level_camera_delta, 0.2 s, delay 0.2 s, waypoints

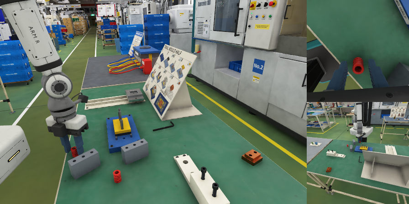R -272 380 503, 1 100 0, 96 -1 -27, 37. Base. Camera 405, -2 40 91, 100 4 0

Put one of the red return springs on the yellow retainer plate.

R500500500500500500463 B499500500
